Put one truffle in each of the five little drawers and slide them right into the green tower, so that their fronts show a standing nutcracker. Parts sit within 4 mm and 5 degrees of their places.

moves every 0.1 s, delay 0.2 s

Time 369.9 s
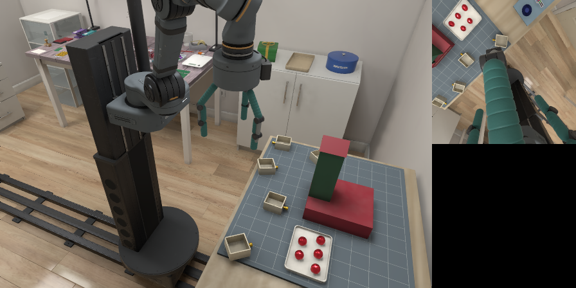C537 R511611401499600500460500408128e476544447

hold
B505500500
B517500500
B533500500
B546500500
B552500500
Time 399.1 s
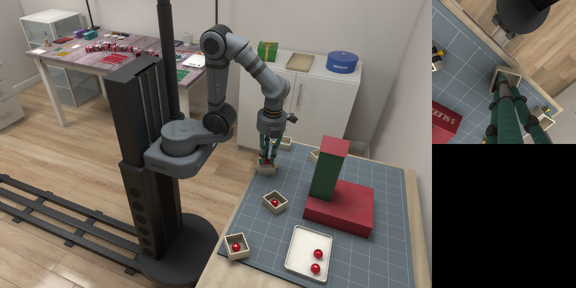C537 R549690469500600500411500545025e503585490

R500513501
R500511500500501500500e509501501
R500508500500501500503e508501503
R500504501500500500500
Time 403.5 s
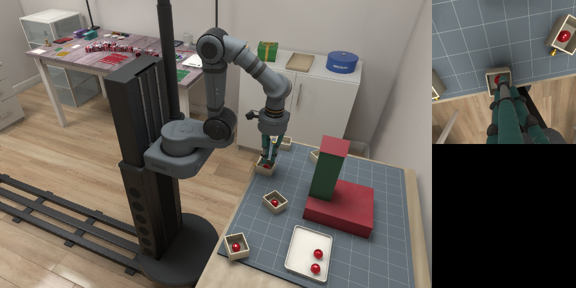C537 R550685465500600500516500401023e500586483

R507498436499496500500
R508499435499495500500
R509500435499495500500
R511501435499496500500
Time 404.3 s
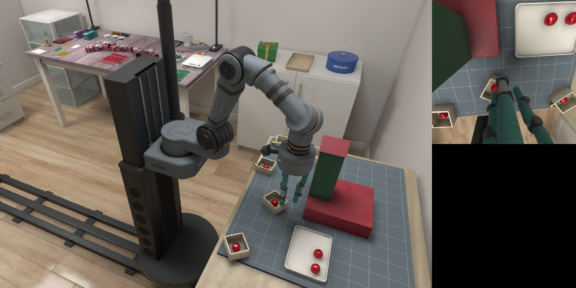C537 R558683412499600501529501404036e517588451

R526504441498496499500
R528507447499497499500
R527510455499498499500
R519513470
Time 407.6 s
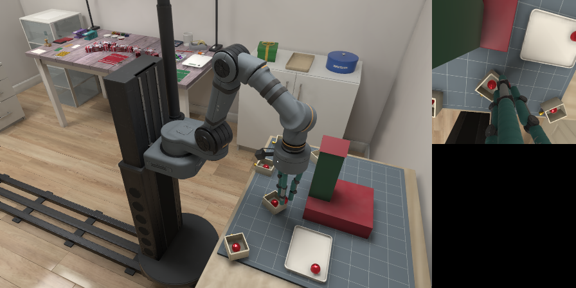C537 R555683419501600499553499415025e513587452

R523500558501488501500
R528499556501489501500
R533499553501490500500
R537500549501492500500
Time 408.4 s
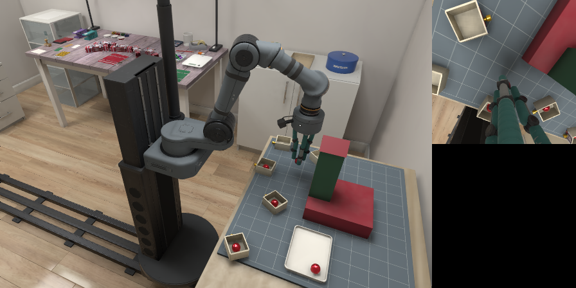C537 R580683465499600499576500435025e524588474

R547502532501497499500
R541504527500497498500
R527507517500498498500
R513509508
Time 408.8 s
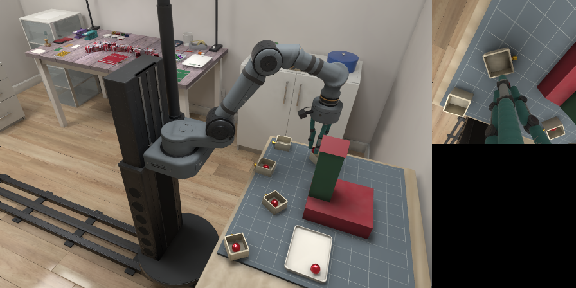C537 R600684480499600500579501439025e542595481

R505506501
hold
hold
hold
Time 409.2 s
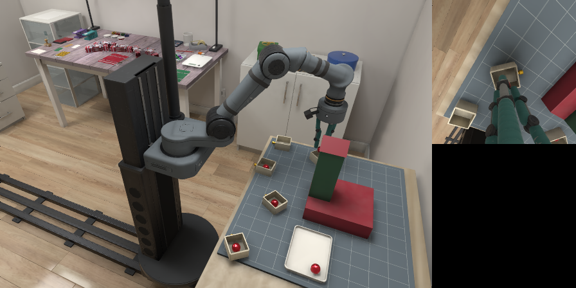C537 R605686484500600500580500440025e548599483

hold
hold
R501500499
hold
R500500499
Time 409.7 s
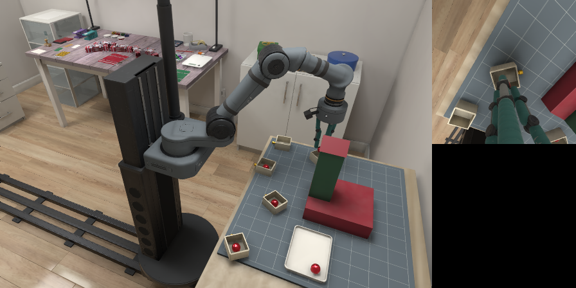C537 R605686484500600500580500440025e548599483

hold
hold
R500505498
R500511496
R500514496
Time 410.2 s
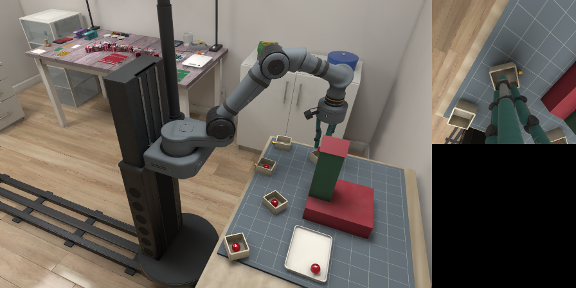C537 R605686484500600500580500440025e548599483

R500515498
R500515500500499500500
R500513500
R500510500
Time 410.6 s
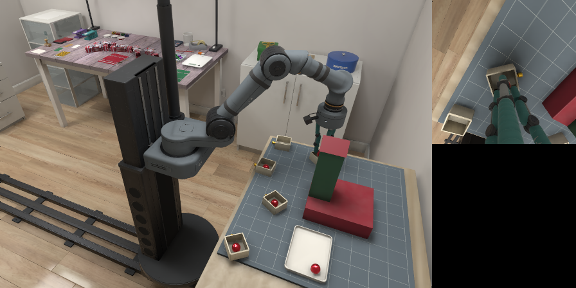C537 R605692482500600500580500440025e549600482

R500508500500500500503
R500505500
hold
R500497500
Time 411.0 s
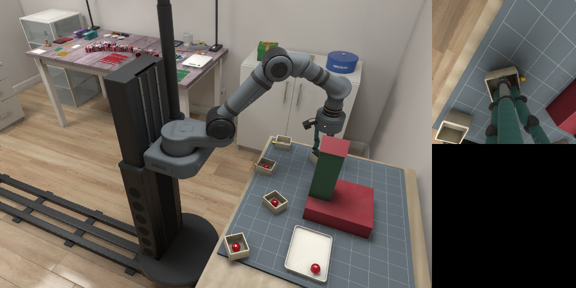C537 R605697482500600500581500441026e551601482

R500494500500500500506
R500495500
hold
hold
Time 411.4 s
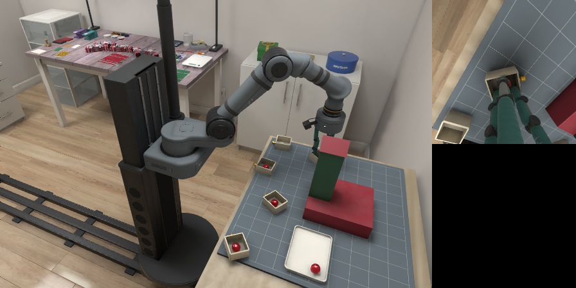C537 R605696482500600500581500441031e550601482

R500500500500502500500
R500500500500511500500
R500500501500523500500
R500500502500536500500
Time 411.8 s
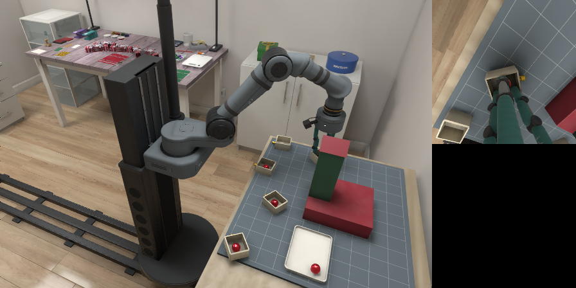C537 R605695482500600500580500440033e550600482

R500500502500547500500
R500500502500552500500
R501500502501552500500
R501500501501552500500
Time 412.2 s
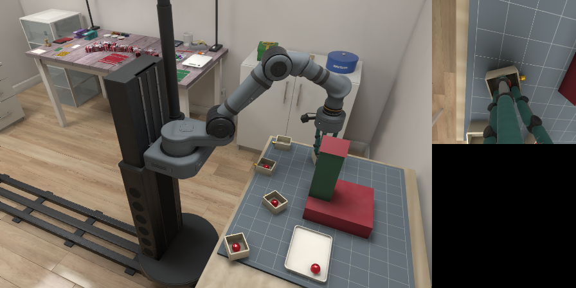C537 R605695483500600500541500409033e550600484

R501500501500551500500
R501500501500542500500e500502509
R501500501500529500490
R500500500500516500490
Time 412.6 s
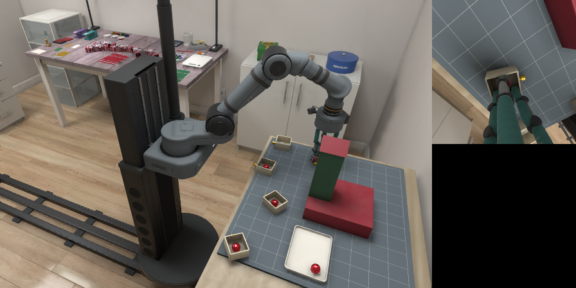C537 R606696483500600500465500406033e551601486

R500499499499505500490
R500499500500500500492
R501500501500495500500
R501501497500476500500
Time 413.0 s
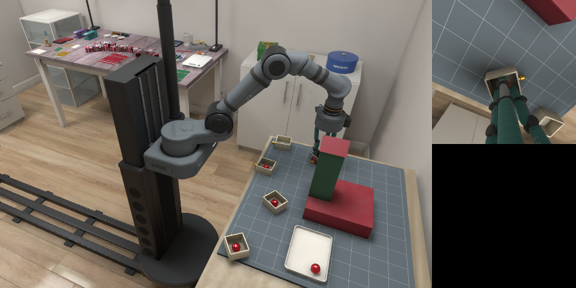C537 R606695483500600500440500420023e551601488

R502501495500460500500
R502501495500470500500
R501501498500488500500
hold
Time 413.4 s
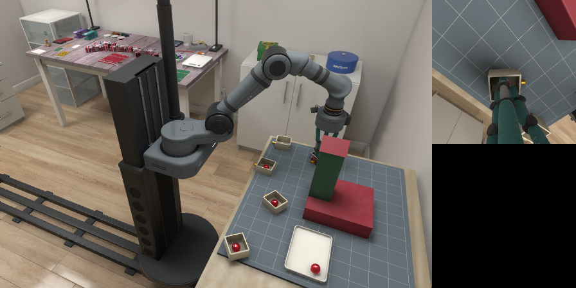C537 R606695483500600500468500405020e551601486

hold
R500493500500500500500
R500485499
R496478498
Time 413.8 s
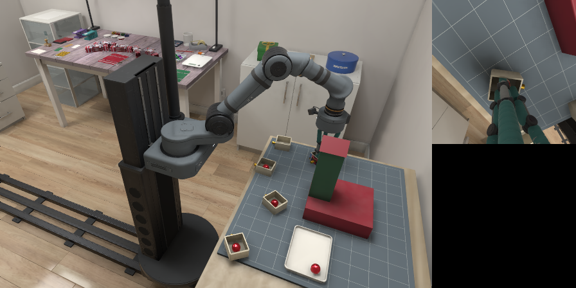C537 R606695482500600500478500402020e551601486

R489476494500499500516
R476480486500498500500
R462487477500497500500
R453494471500496500500
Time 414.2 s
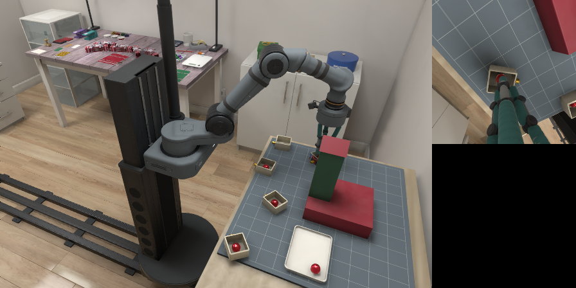C537 R604687481500600500479500402020e547598485

R450498469500496501500
R450501466500495501500
R451502463500495501500
R453502458499495502500
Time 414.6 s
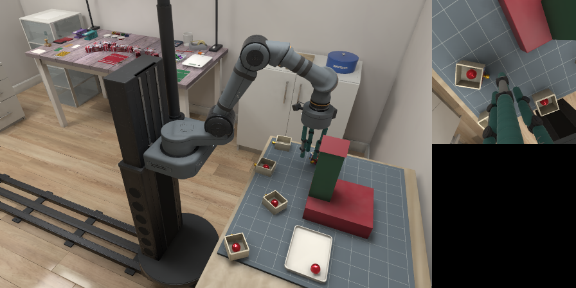C537 R586683470501600500484500401036e531590480

R458501454499494502500
R464501450500494501500
R470502446500494501500
R477502442499493502500
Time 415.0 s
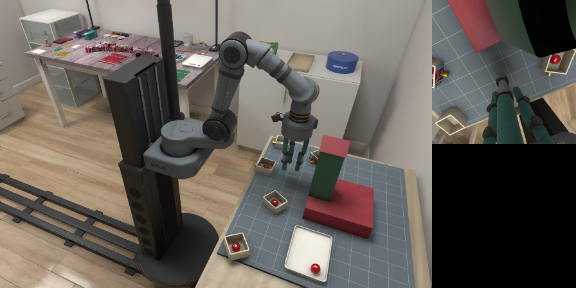C537 R566684452501600500493500400036e516586474

R485501440499493501500
R493501440500494501500
R499501439499494501500
R506501439499494500500
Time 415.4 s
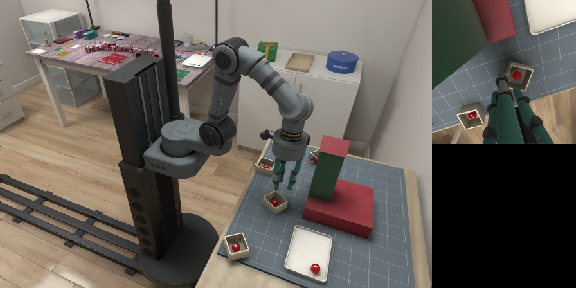C537 R556684428501600500503500400036e513586461

R511500440499494499500
R515500440499494499500
R518500442499494500500
R519501442499494500500
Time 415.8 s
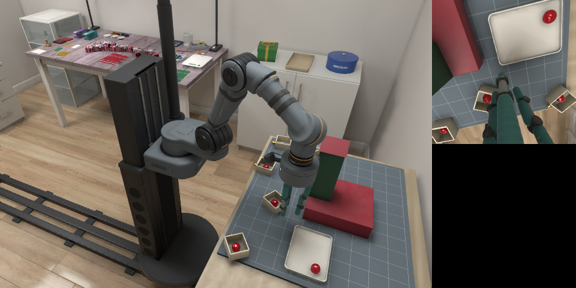C537 R558685402500600501512501401036e520591442

R518502444499494499500
R516505449498495498500
R514507457498496499500
R511510472499497499500
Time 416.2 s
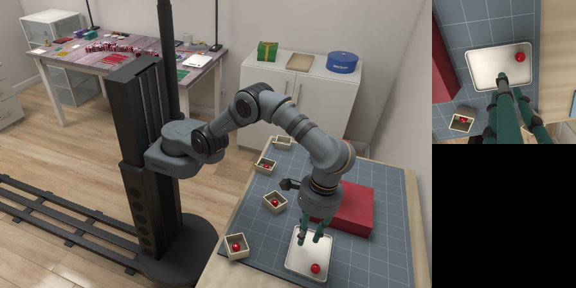C537 R565685377499600501521502402036e528604421

R507512486
R503507495
hold
hold
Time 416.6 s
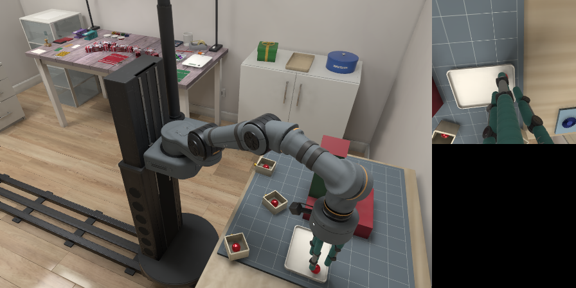C537 R569689364499600501525501403036e532618409

hold
R501500500
hold
R501504501
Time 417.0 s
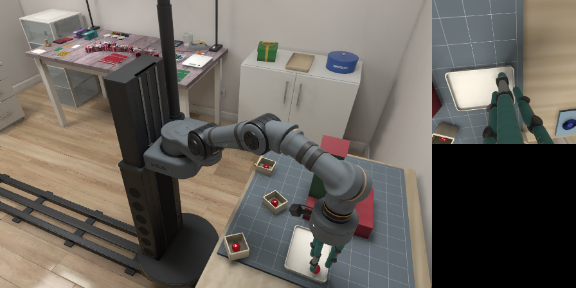C537 R569690364500600500525500403036e532617409

R501512501
R501517501
R501517501499500500500
R501512501499500500487
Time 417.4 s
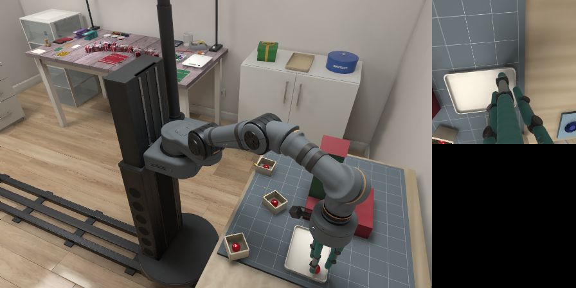C537 R570693364500600500525500403036e533617410

hold
hold
R499500499
hold
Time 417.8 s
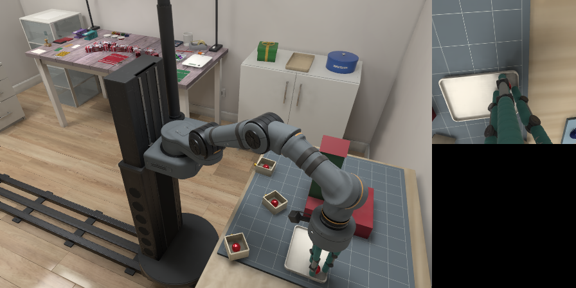C537 R570697365500600500525500403026e533617410

hold
R500496500
R500487500
R498478504500499500500
R494470514500498500500
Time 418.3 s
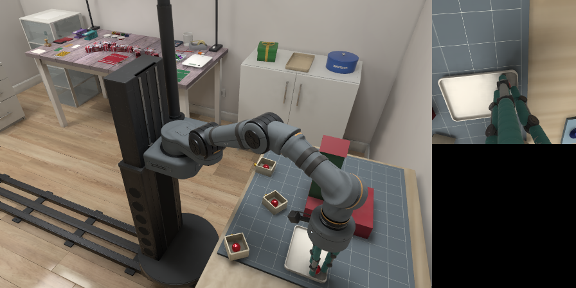C537 R570697365500600500525500403025e533617410

R488471527500497500500e491469527
R482481541500496500500e488462541
R480492552500496501500
R479497559501495501500
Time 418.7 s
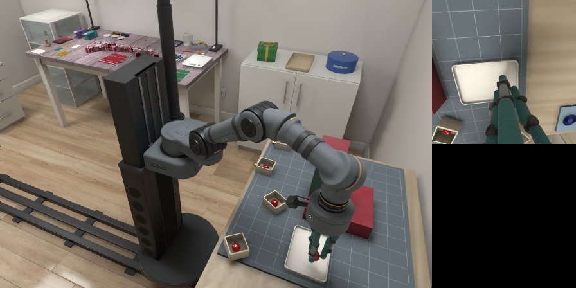C537 R567686370501600499528499404025e530609417

R481499563501494501500
R486500565501494501500
R491500567501494502500
R495500568501494502500
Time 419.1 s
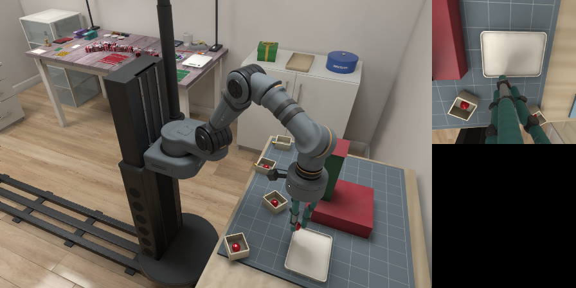C537 R559683394501600499535498406025e521593438

R499500567501493501500
R503500567501493501500
R506499567502494501500
R509500567502494501500
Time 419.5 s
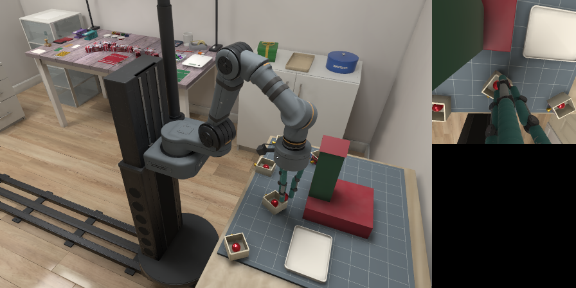C537 R556683422501600498544498410025e514587459

R511500566501494501500e498498534
R513500566501494501500
R514499566501493501500
R514500565501493500500
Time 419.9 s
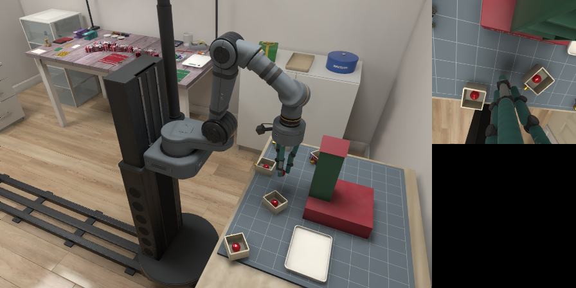C537 R560683451500600499552499415025e511586475

R514500564501494500500
R514500564501494500500
R514500561501494500500
R513503557501495500500
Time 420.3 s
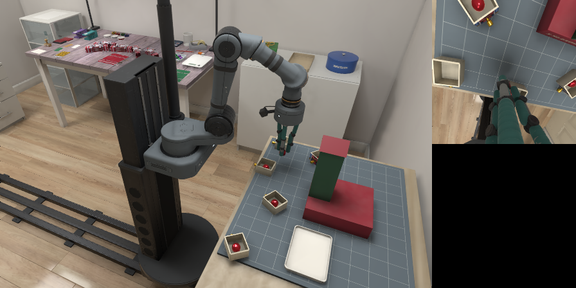C537 R566683479500600499560499420025e512586487

R512505549501495499500
R508508531
R504508514
R501505503
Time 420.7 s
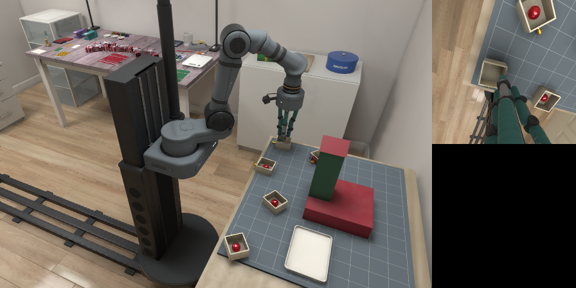C537 R571684503500600498566499425025e518587497

R500501501501499500500
R500500500
R501500500501500500500
hold
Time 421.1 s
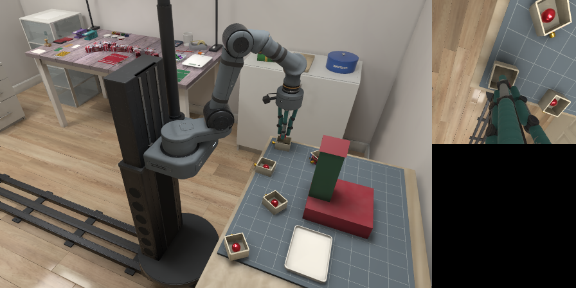C537 R572686507500600499567499426025e520587499

hold
R502505501
R505510503
R505514503
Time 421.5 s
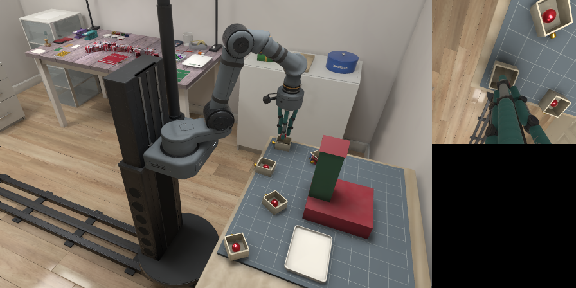C537 R572686507500600500567500426025e520587498

R503516502
R501515500
R500513499
R500511499
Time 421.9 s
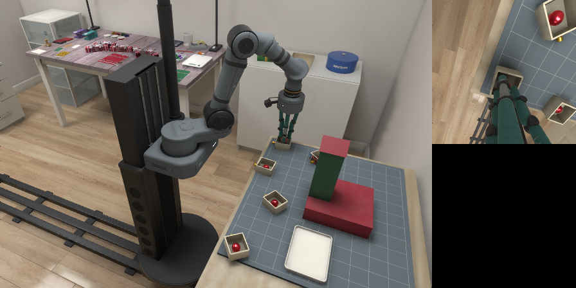C537 R574692508500600500567500426025e524588499

R500509500500500500503
hold
hold
R500497500
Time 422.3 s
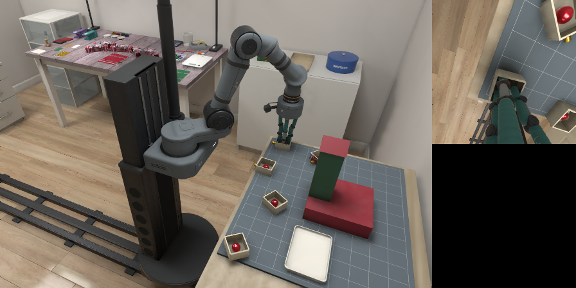C537 R574697508500600500567500426025e527589500

R499495500
R500496500
R500498499500504500492
R500500497500523500500
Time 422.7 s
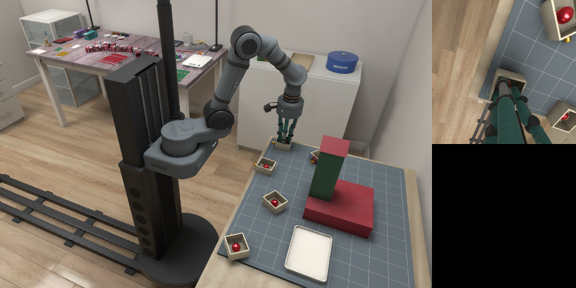C537 R574696508500600500567500426028e526589500

R499500496500541500500
R499500498500531500500
R499501499
hold
